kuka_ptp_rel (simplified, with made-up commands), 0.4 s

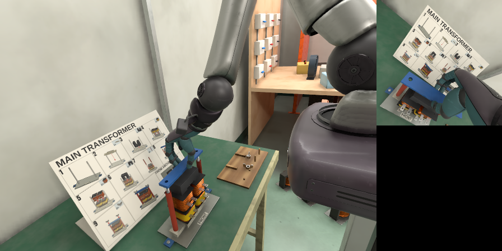R joints 21 41 41 135 47 -39 -46, 425 96 203, -1 0 -100, 100 1 -1, 25, tips 15 26 124, 24 66 125, 6 66 125, -10 43 56, -22 42 51. Torso joints 841. Base. Camera 111 461 539, 55 -73 -42, -82 -55 -12

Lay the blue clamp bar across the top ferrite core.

PTP_REL {A1 -0.13, A2 1.40, A3 -0.01, A4 0.26, A5 -1.14, A6 -1.92, A7 1.76}
GRIP(10.4)
